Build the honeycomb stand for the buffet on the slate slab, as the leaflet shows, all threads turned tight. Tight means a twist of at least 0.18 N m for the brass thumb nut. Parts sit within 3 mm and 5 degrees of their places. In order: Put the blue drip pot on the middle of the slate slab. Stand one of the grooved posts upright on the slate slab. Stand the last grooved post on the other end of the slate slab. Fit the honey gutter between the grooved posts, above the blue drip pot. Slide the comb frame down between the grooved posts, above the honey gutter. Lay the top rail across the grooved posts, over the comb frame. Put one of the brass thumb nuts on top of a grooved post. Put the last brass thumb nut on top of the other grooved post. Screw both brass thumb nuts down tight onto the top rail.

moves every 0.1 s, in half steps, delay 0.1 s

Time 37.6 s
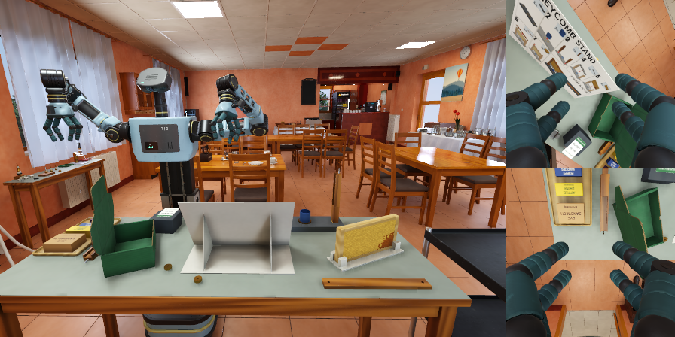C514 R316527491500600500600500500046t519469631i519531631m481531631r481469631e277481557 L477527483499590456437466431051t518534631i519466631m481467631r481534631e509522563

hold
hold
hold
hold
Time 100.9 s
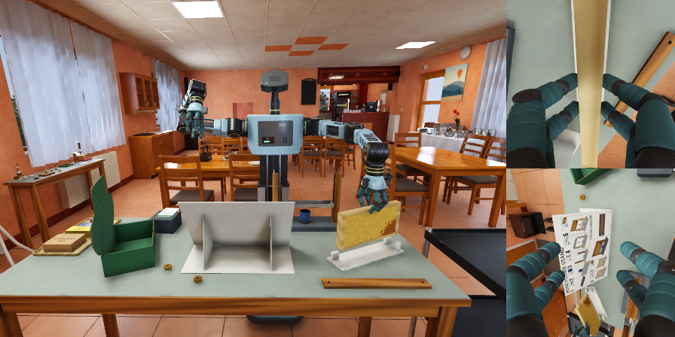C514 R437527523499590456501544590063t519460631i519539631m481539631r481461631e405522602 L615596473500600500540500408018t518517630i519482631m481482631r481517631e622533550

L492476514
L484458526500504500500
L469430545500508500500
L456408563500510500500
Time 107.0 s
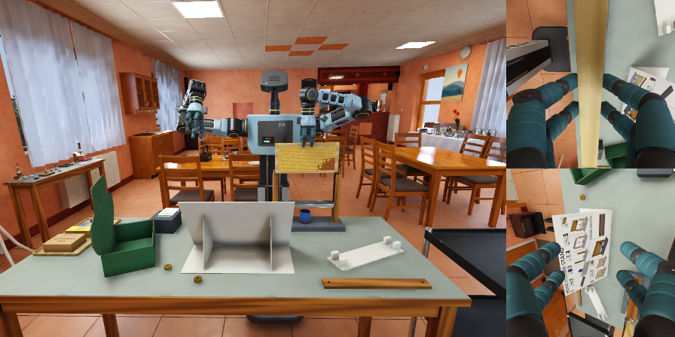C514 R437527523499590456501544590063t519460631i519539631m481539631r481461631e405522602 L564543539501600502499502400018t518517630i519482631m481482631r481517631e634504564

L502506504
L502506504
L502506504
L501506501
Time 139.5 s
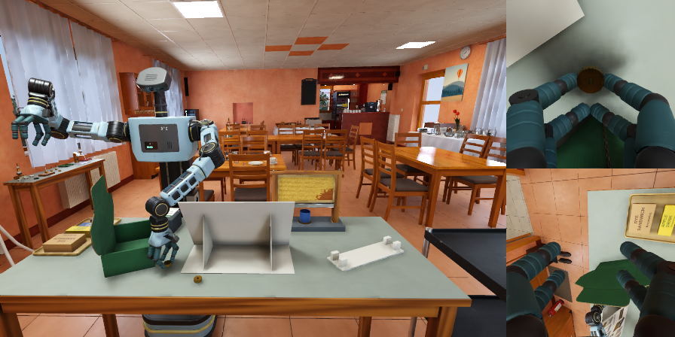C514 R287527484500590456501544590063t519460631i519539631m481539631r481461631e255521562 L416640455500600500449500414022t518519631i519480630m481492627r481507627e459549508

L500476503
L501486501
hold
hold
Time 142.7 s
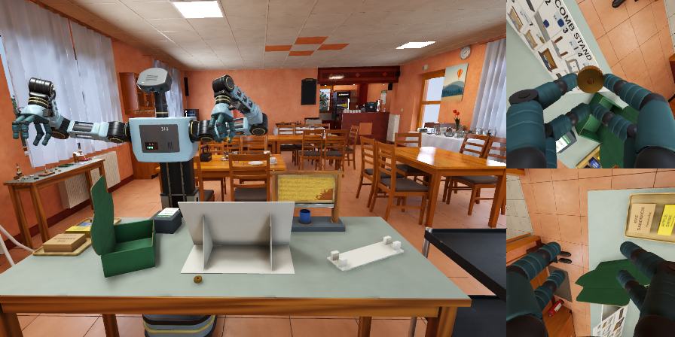C514 R287527484500590456501544590063t519460631i519539631m481539631r481461631e255522562 L474528482499590457449462423022t518519631i519480630m481492627r481507627e508521559

hold
hold
hold
hold
B500501503
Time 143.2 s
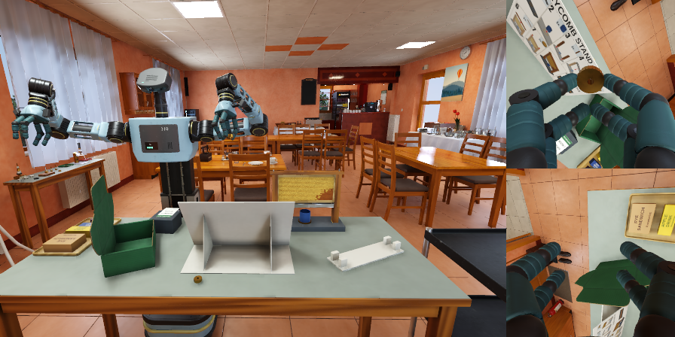C514 R287527484499590456501544590063t519460631i519539631m481539631r481461631e255522562 L476526483499590456449462423022t518519631i519480630m481492627r481507627e508522561

L500498503 B502506510
B503512521
B505519532
B506525543
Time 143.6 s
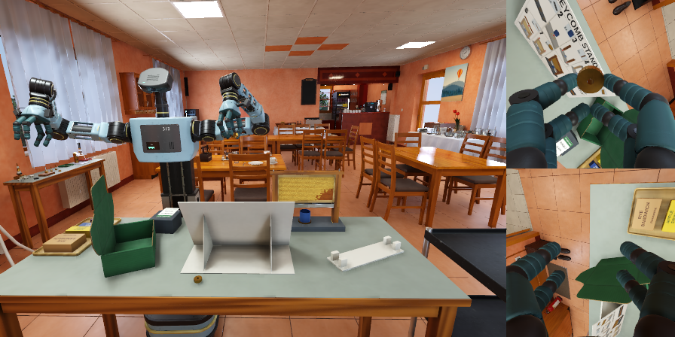C514 R294527479502590456498544590063t519460631i519539631m481539631r481461631e259522557 L483526486502590456452462421022t518519631i519480630m481492627r481507627e512522564

B507530552
B508535560
B509539567
L500498506 B509542572
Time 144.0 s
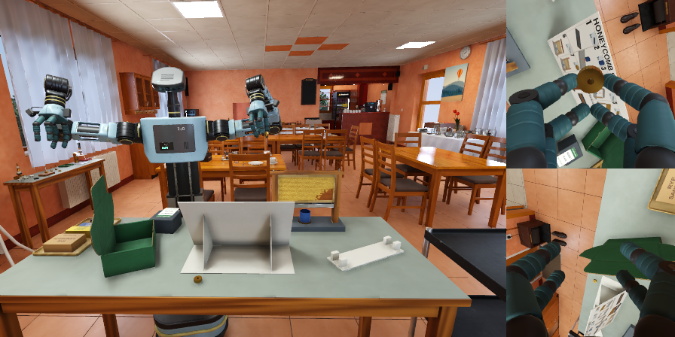C514 R329527463509590457482544588063t519460631i519539631m481539631r481461631e278522536 L514526501509590457466462414022t518519631i519480630m481492627r481507627e527522582

B509543576
B509545578
B509545578
B509544576
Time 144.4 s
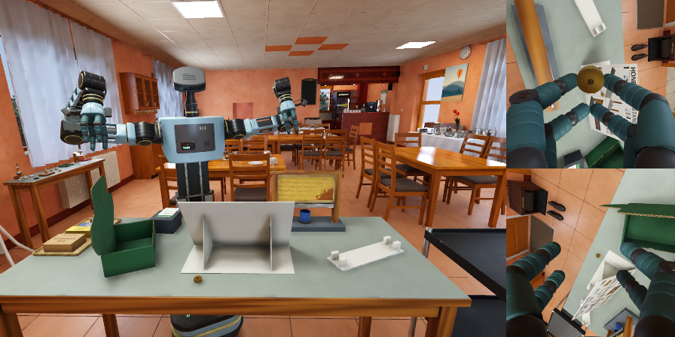C514 R379527451519590460463544582063t519460631i519539631m481539631r481461631e312522510 L550526531519590460487462408022t518519631i519480630m481492627r481507627e544522611

B508542573
B508540568
B508536562
B507531555
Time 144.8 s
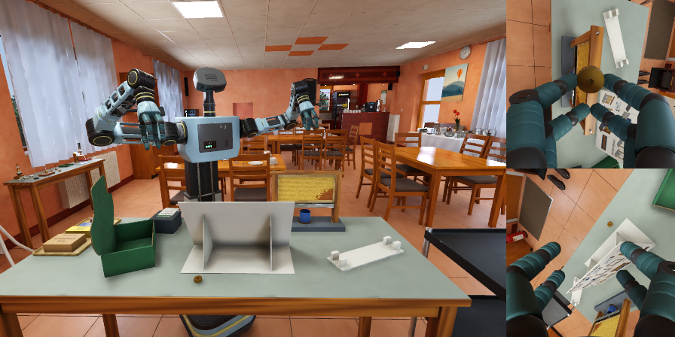C514 R427527451527590465446544571063t519460631i519539631m481539631r481461631e349522494 L577526567527590465507462408022t518519631i519480630m481492627r481507627e553522644

B506526546
B505520536
B504514525
B502508513
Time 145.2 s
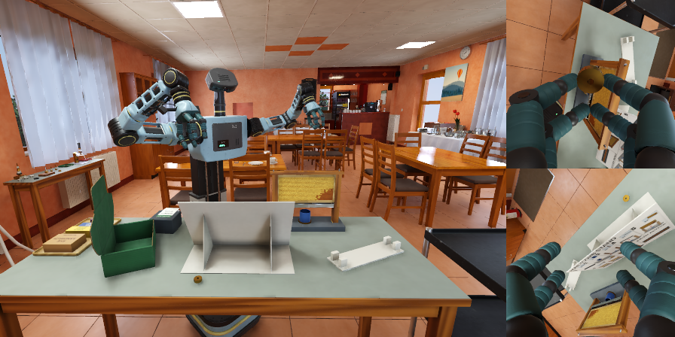C514 R456527456531590468437544564063t519460631i519539631m481539631r481461631e375522488 L589527590531590468519462410022t518519631i519480630m481492627r481507627e556522666

hold
hold
hold
hold
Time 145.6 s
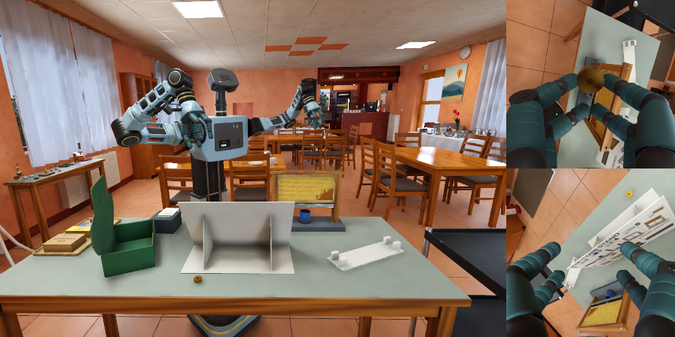C514 R458527456532590469436544563063t519460631i519539631m481539631r481461631e380522487 L590526592532590469520462410022t518519631i519480630m481492627r481507627e556522669

hold
hold
hold
hold
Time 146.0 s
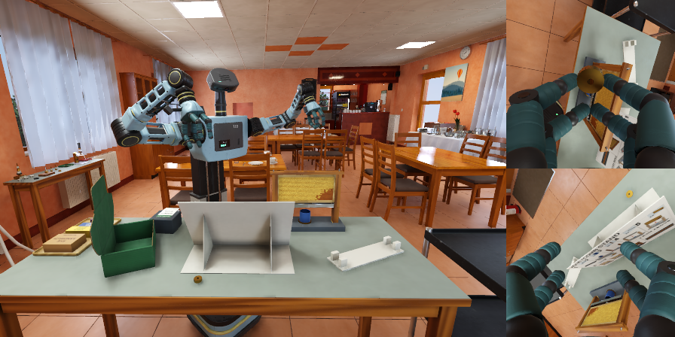C514 R458527456532590469436544563063t519460631i519539631m481539631r481461631e380522487 L590526592531590469520462410022t518519631i519480630m481492627r481507627e556522669

hold
R497502497501490501500t500511500i500489500m500489500r500511500
R496504493503478503500t500503500i500494500m500494500r500505500
R495516487503460506500t500509498i500485498m500484498r500516498
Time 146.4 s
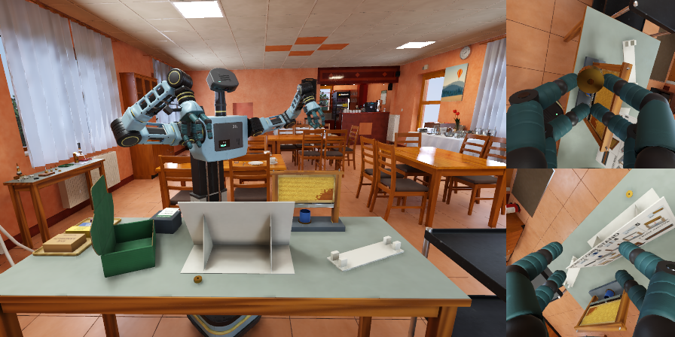C514 R458527456532590471433543560051t519467631i519534631m481533631r481466631e380522487 L590526592532590469520462410022t518519631i519480630m481492627r481507627e556522669

R492526482504444507500t500505500i500495500m500495500r500505500
R491540478504432507500
R489548476505426510500t500505500i500493500m500493500r500507500
R491554475503424508500t500511498i500482496m500483496r500518496
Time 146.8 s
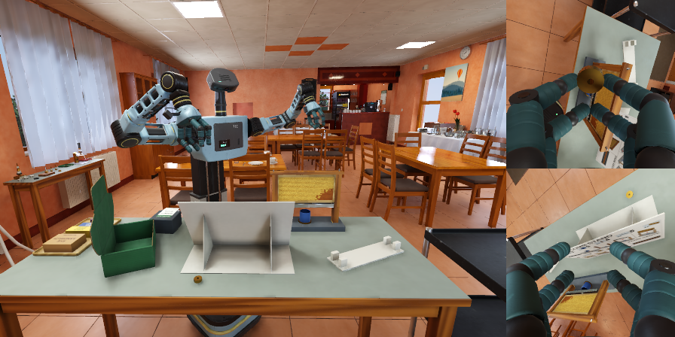C514 R457532453536592484417539539041t519471631i519528631m481528630r481472631e379523487 L590526592532590469520462410022t518519631i519480630m481492627r481507627e556522669

R491556475502422510500t500499500i500501500m500501500r500499500
R494556475500422511500t500497501i500506501m500506501r500494501
R492556476499422513500
R492556476497422511500
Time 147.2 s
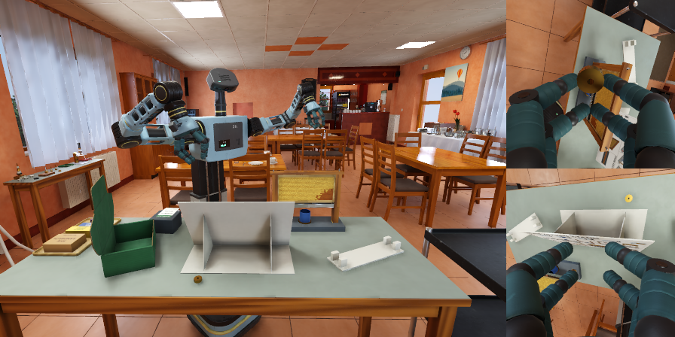C514 R456541449533594500406533500036t519473631i519525630m481525630r481475630e380524487 L590526592532590469520462410022t518519631i519480630m481492627r481507627e556522669

R492556476496422510500
R492556476495422509500
R494556478493422510500
R494556478493424510500
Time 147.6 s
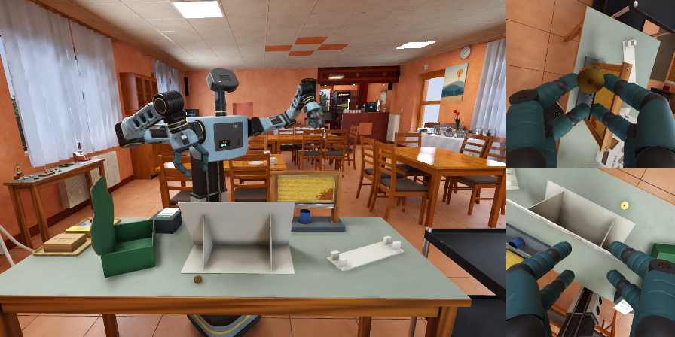C514 R455551445525596512413528458039t519472631i519528631m481527631r481472631e385524484 L590526592532590469520462410022t518519631i519480630m481492627r481507627e556522669

R495556476492424509500e531496485
R494556478490422507500e531492485
R494556478490422507500e529496486
R492556479489422506500
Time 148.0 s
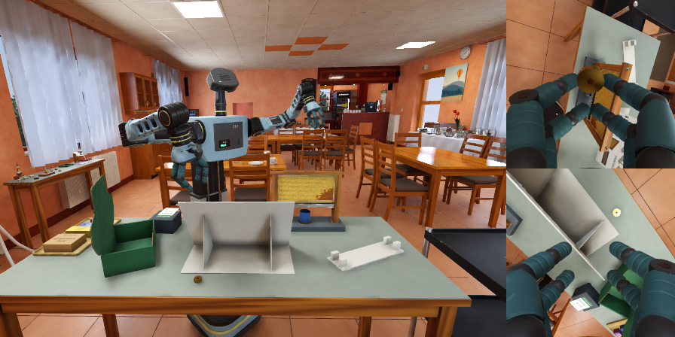C514 R454560441513598517439521424039t519472631i519528631m481528631r481472631e390523481 L590526592532590469520462410022t518519631i519480630m481492627r481507627e556522669

R492556479487422505500
R494554478487422505500
R492556479487422502500 Li500514495
R492556479487422502500
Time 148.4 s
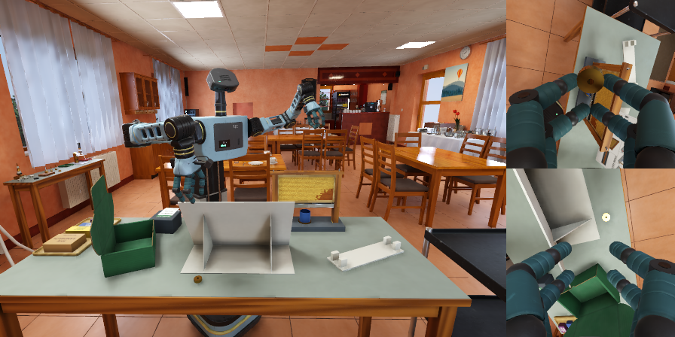C514 R453571437503599513483514402039t519472631i519528631m481528631r481472631e394525479 L590526592532590469520462410022t518519631i519480630m481492627r481507627e556522669

R492556479487422499500
R492556479487422499500
R492562479489424497500
R491580478487424496500
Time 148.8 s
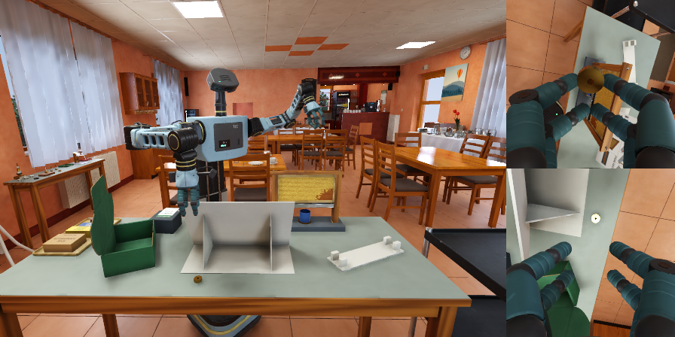C514 R452579433499600508521508403039t519472631i519528631m481528631r481472631e394526479 L590526592532590469520462410022t518519631i519480630m481492627r481507627e556522669

R492602479489428495500
R491628483491440495500
R494646489493454496500
R496656493494472497500e524532492
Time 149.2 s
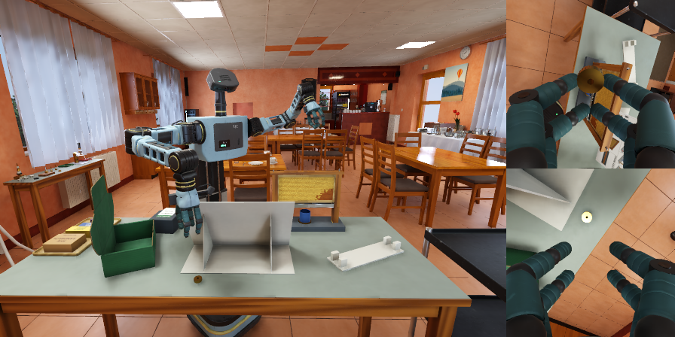C514 R451597429499600502556502417040t519472631i519528631m481528631r481472631e394530479 L590526592532590469520462410022t518519631i519480630m481492627r481507627e556522669

R497656497497484497500e538532489
R499642501499494499500e538538492
R497622503e541538492
R497594503
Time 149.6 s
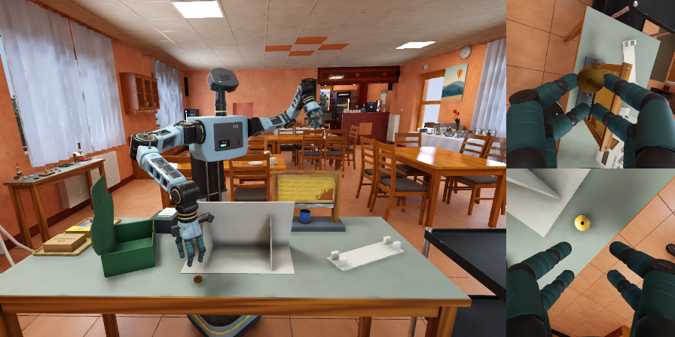C514 R451622429500600501564501423040t519472631i519528631m481528631r481472631e400535477 L590526592532590469520462410022t518519631i519480630m481492627r481507627e556522669

R497566503
R497538503
hold
hold
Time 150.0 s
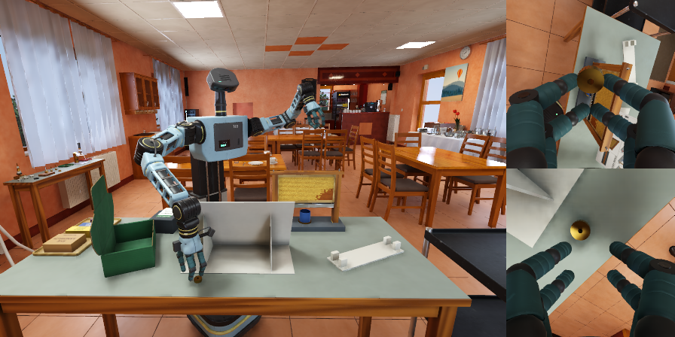C514 R451633429500600501564501423040t519472631i519528631m481528631r481472631e404540477 L590526592532590469520462410022t518519631i519480630m481492627r481507627e556522669

hold
hold
R495510514499506499500
R489524526499512499500
R489542529499514499500
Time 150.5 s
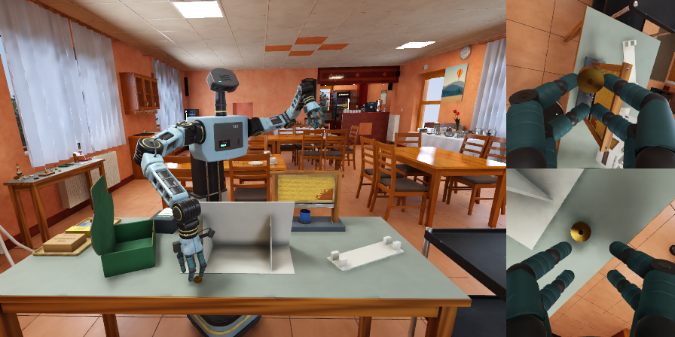C514 R450634430500600500563500422040t519472631i519528631m481528631r481472631e404540477 L590526592532590469520462410022t518519631i519480630m481492627r481507627e556522669

R492552520
R495554511
R497548506500502500500t500506500i500494500m500495500r500506500
R497532503t500512500i500488500m500489500r500512500
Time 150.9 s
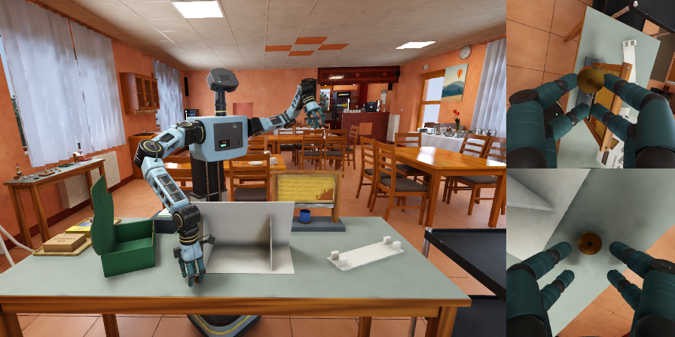C514 R449642433500600500559500419039t519472631i519528631m481528631r481472631e404543477 L590526592532590469520462410022t518519631i519480630m481492627r481507627e556522669

Rt500512500i500488500m500489500r500512500
R499504501t500503499i500496499m500496499r500504499
Rt500504498i500493498m500494498r500506498
Rt500507496i500488495m500491496r500509496
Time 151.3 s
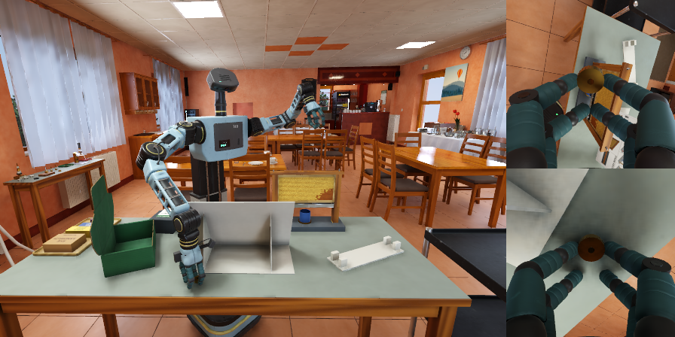C514 R449645433500600500558500419024t519480631i519521631m481518630r481482631e406545477 L590526592532590469520462410022t518519631i519480630m481492627r481507627e556522669

Ri500488496
Rt500509497i500486495m500492497r500508497
Ri500487496m500496499
hold
